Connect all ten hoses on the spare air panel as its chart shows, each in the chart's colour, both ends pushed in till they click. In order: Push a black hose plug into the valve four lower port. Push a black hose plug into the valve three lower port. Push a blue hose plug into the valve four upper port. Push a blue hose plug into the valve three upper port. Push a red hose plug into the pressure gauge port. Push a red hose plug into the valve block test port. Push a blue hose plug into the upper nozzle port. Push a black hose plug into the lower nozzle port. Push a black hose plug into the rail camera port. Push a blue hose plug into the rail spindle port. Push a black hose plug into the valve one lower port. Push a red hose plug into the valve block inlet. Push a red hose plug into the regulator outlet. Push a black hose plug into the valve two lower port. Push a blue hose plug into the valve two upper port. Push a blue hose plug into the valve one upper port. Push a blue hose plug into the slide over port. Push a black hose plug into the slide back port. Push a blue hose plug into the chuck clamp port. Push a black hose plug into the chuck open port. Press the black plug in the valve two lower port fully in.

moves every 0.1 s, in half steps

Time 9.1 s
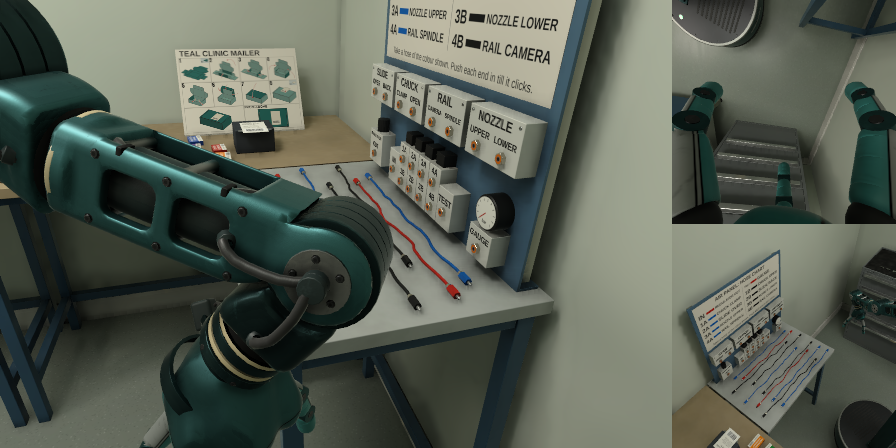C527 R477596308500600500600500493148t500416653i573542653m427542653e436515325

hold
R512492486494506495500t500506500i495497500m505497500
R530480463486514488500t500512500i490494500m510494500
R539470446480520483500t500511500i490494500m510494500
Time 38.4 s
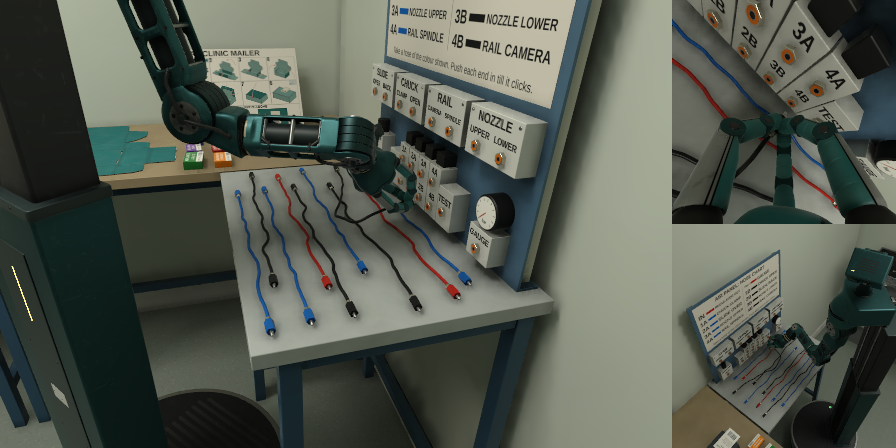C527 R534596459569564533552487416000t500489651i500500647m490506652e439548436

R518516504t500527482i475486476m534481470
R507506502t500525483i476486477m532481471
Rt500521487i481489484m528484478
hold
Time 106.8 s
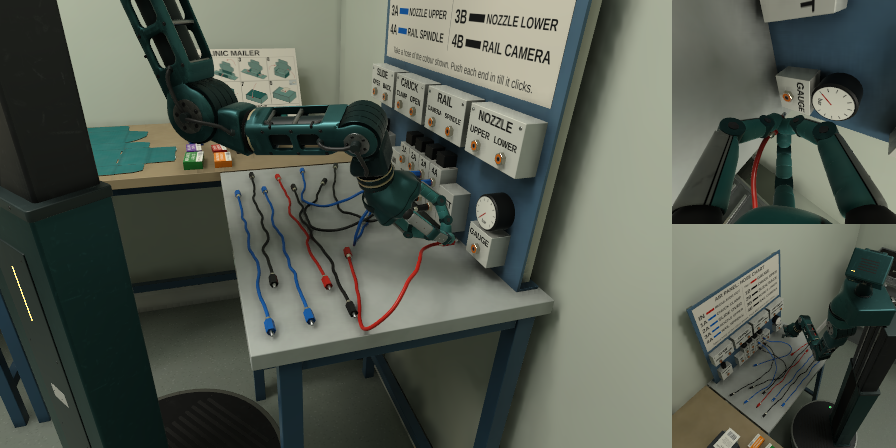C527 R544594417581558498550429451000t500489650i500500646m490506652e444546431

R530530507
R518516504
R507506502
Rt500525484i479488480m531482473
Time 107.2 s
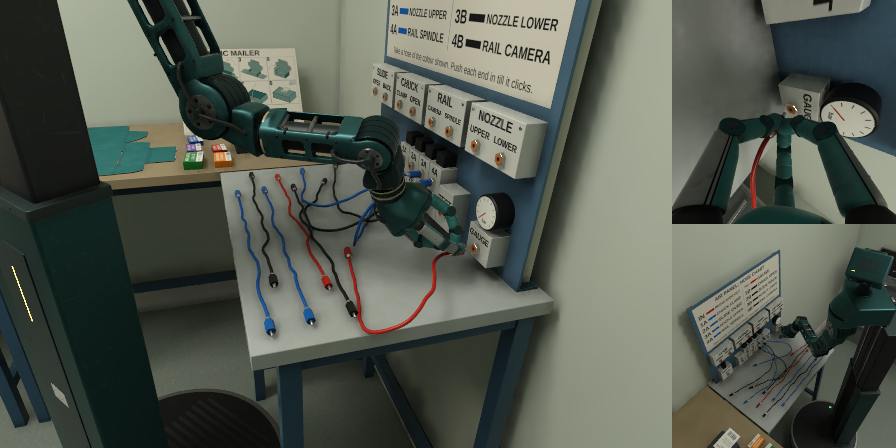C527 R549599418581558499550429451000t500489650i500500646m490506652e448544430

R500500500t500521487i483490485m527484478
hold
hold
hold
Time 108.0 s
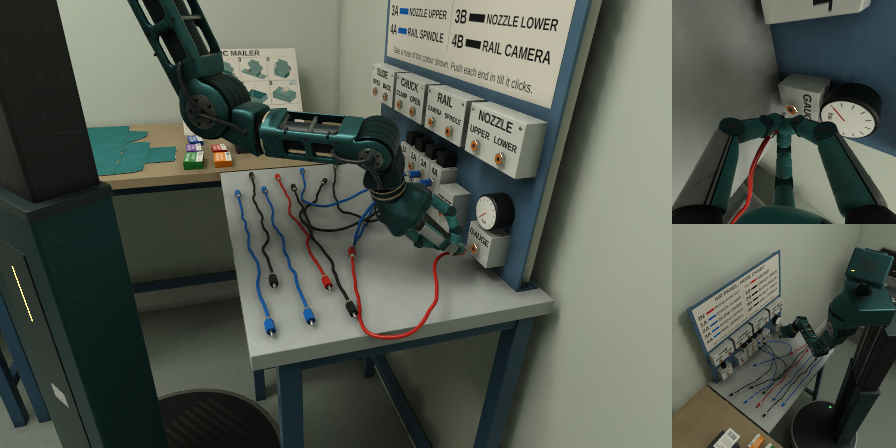C527 R549599418581558499550429451000t500489650i500500646m490506652e448544430

hold
hold
hold
hold
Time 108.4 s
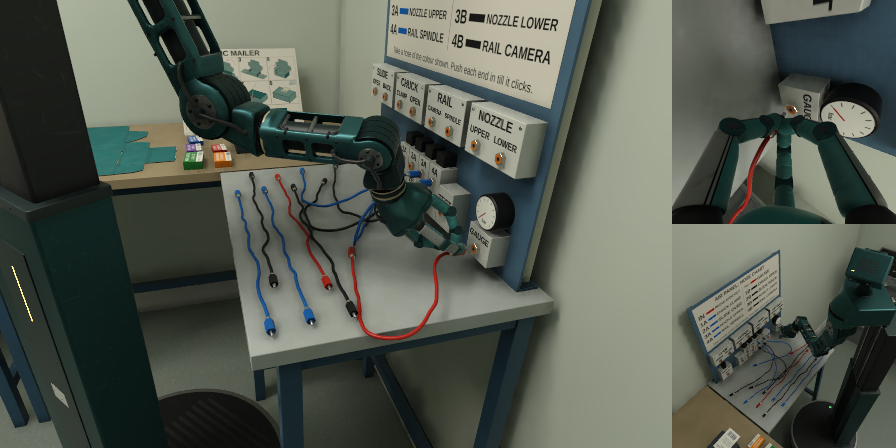C527 R549599418581558499550429451000t500489650i500500646m490506652e448544430

R500500500500502500500
R504500502500510500500
R506500505500520500500
R508500504502526499500
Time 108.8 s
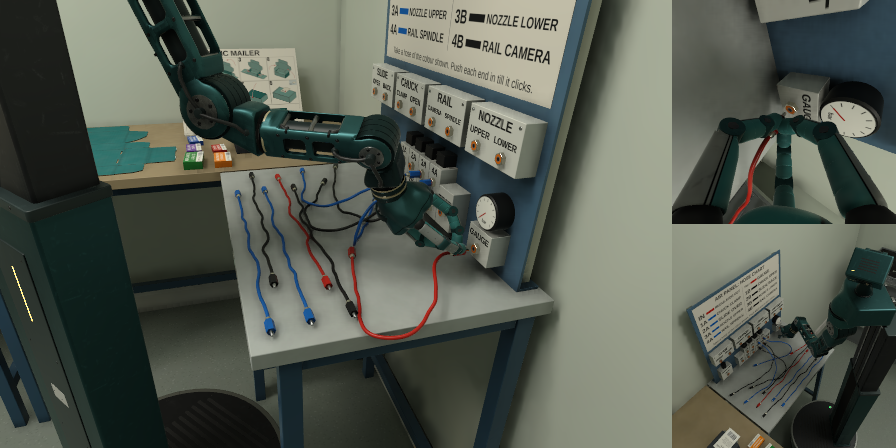C527 R549599418581558493547429447000t500489650i500500646m490506652e448544431

R509500506500524497500
R511500504499516498500
R511500504
R511498502
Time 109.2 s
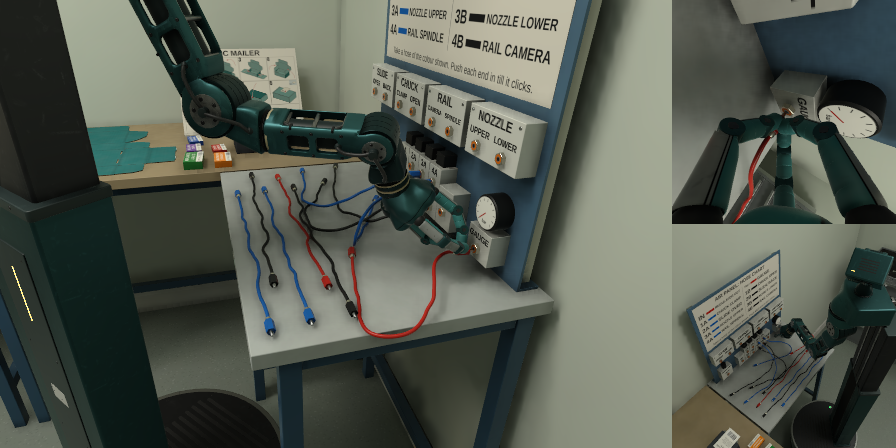C527 R551599419580557483539428442000t500489650i500500646m490506652e448544433

R512498503
R516498505t500524485i480488481m530483474
R519498506t500527482i477487477m533481469
R518498504t500529479i474485473m536479465
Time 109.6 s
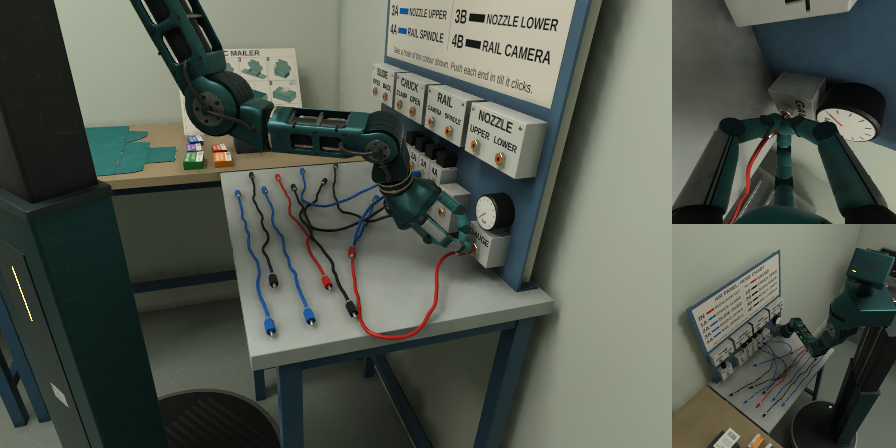C527 R552599419580558483539429442000t500489650i499500646m490506652e450544433

hold
hold
hold
R510498503t500529480i475486474m535480466
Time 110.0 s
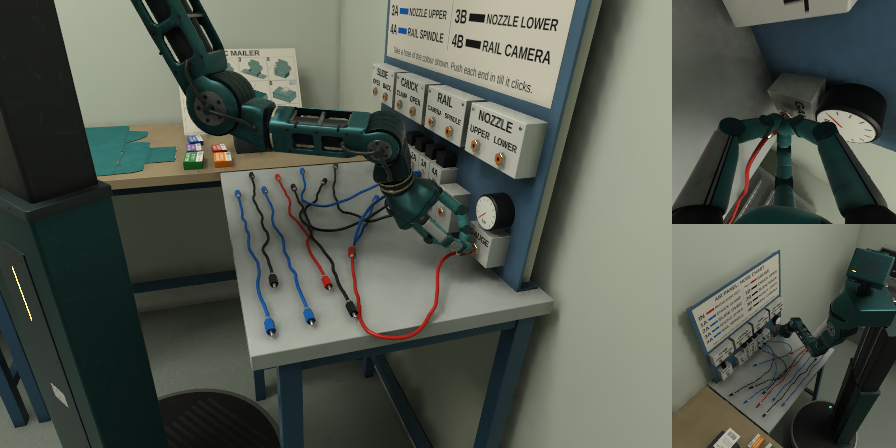C527 R553599419579558483540429442000t500489650i499500646m490506652e450544433

R506500501t500521487i483490485m527484477
Rt500504497i502501499m509495493
Rt500491502i517510506m494504501
R506500501t500490502i519511506m491505501
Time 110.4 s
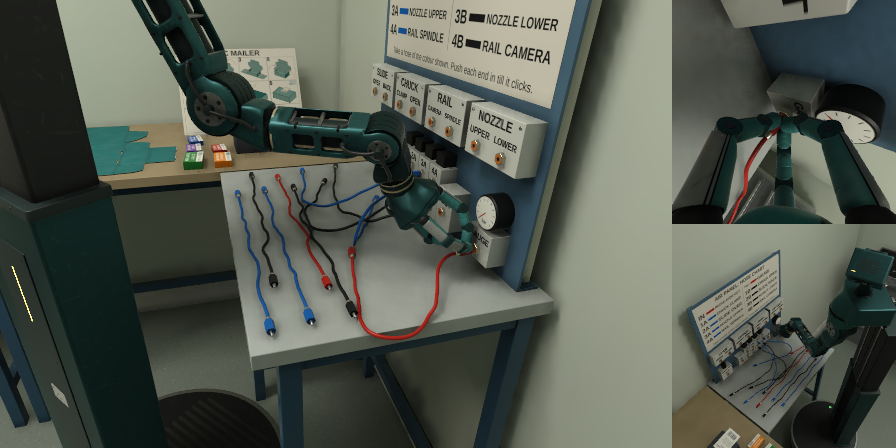C527 R553599420580557483539428442009t500485651i508504649m488507651e450544433

R500502500500498497500t500489503m490506502
R495504496504490489500t500495501m495503501
R496506495504484479500t500499500i507504502
R495510494505480474500i505503502m501500500
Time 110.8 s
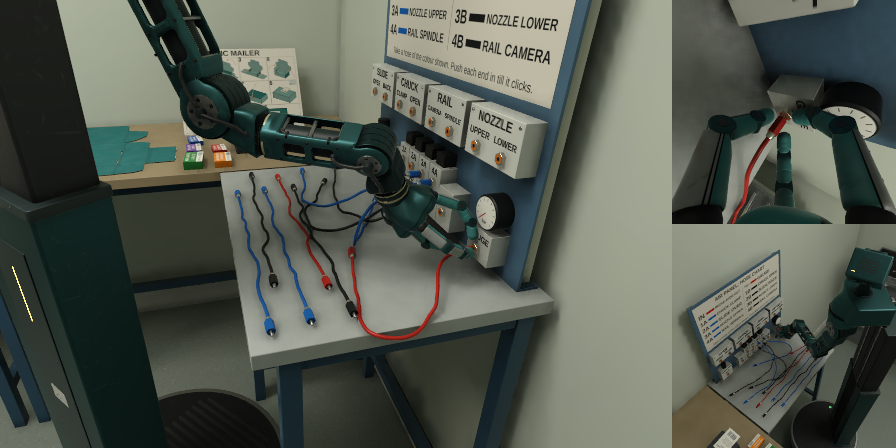C527 R553600419586550491536426444027t500478653i518511652m481511653e448545432

R494508495505480474500i502501501
R492508493505478474500
R494510495507478472500i499499500
R495510494506480471500
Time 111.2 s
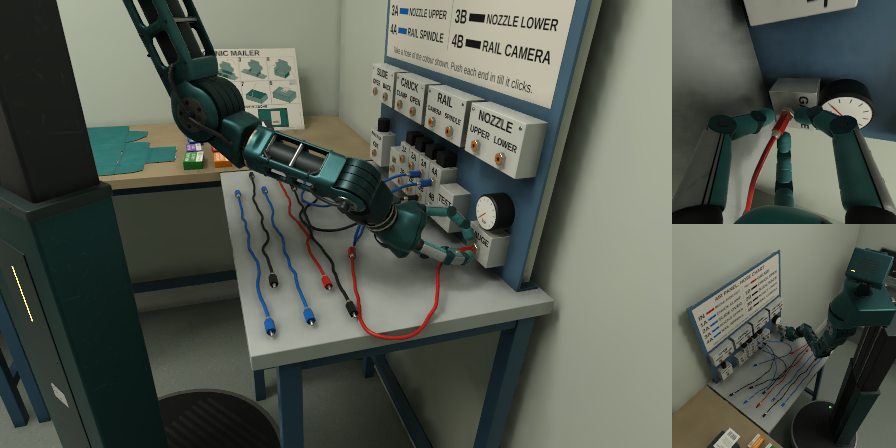C527 R552601418595532507530422445027t500478653i519511653m481511653e445545429

R495508494504480472500
R495508494505478474500
R497506492504480475500
R496504495502488483500
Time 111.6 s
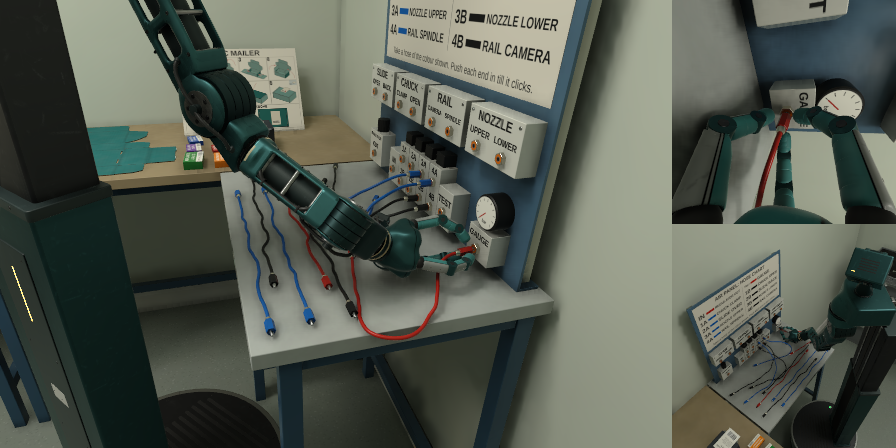C527 R551602417597513520522419446027t500478653i519511653m481511653e451541422

hold
hold
Rt500503500i497498500m503498500
Rt500505500i495497500m505497500
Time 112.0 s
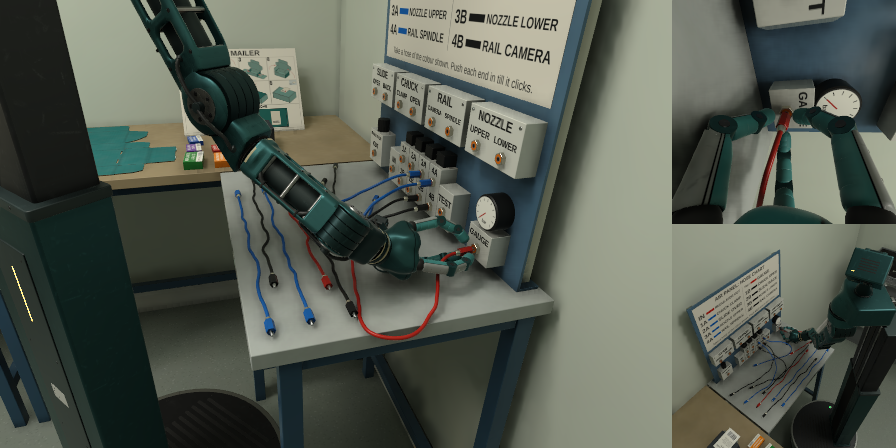C527 R551602417597512521522419446023t500480653i517510653m483510653e453540420

Rt500505500
Rt500505500i495497500m505497500
Rt500505500i495497500m505497500
Rt500505500i495497500m505497500
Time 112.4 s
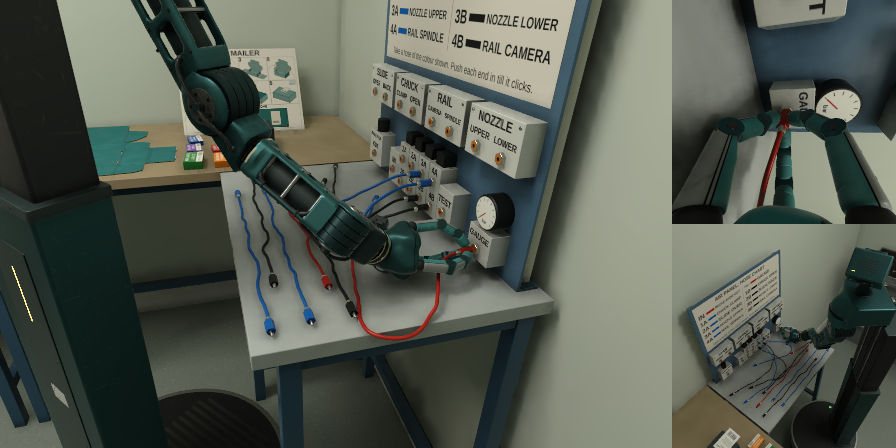C527 R551602417597512521522419446011t500486653i512507653m488507653e453540420

Rt500501500i495497500m501499500
Rt500507496i491495494m510494494
Rt500520488i476486481m525485481
Rt500525484i471483475m531482475
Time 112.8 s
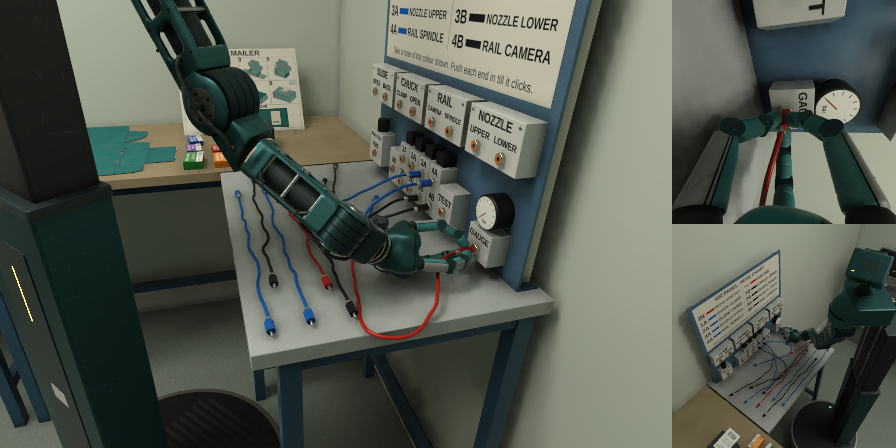C527 R551602417597512521522419446007t500488652i510506652m489506652e453540420

Rt500523486i472484477
Rm529483477
hold
Rt500524485i471483476m530482475
Rt500527482i468481471m534480470
hold
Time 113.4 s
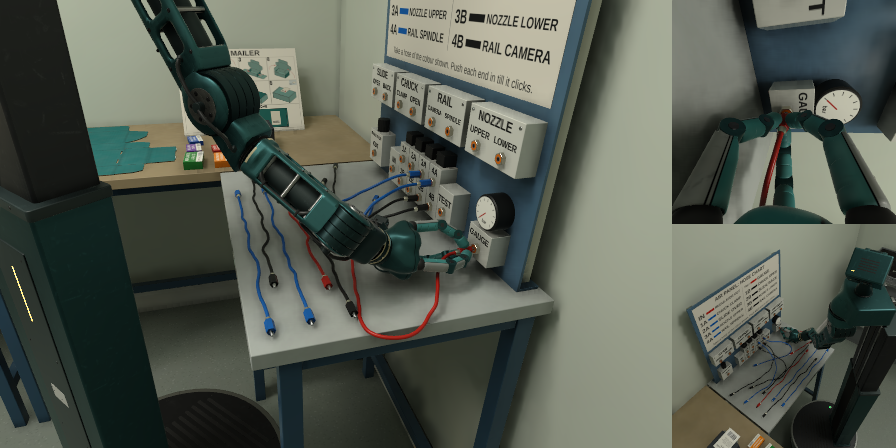C527 R551602417597512521522419446006t500488652i509505652m490506652e453540420

R501500502499502506500m533480470
R502498503497506510500t500529480i465480467m536479466
R509496506t500531478i464479465m537478464
R516498505
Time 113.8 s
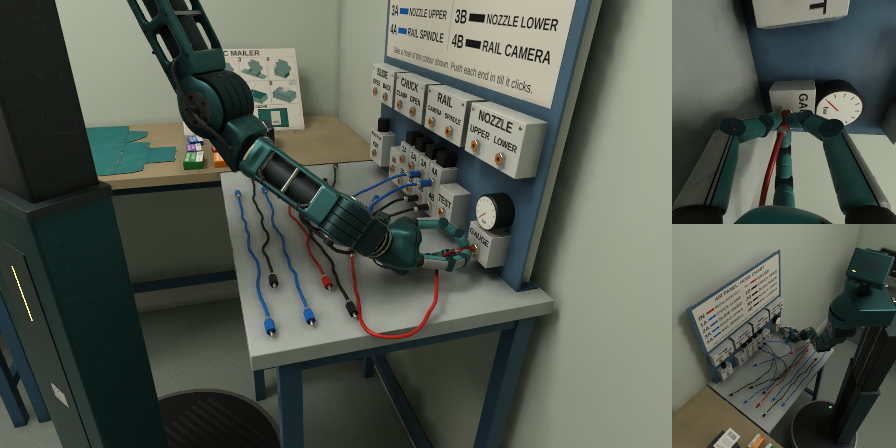C527 R551602418597517518524419447006t500488651i509505651m490506652e450542423

R524500505
R530500507
R534498509
R537498510
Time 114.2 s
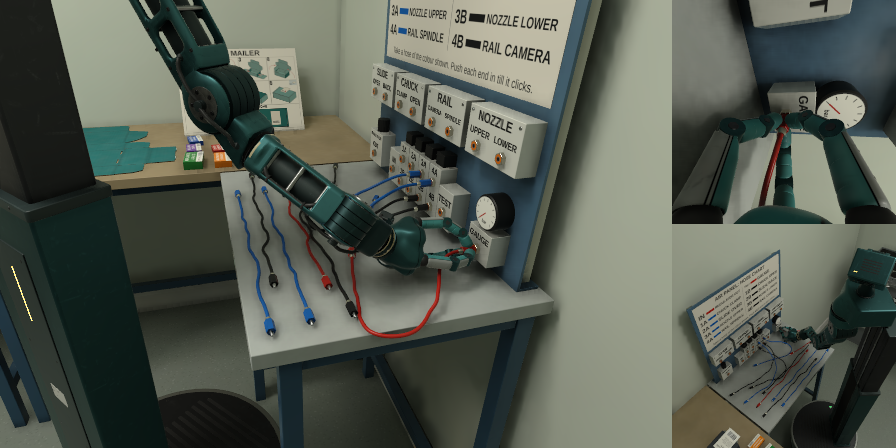C527 R553602418597516518524419446006t500489651i509505651m490506651e454540422

hold
hold
hold
R528498507
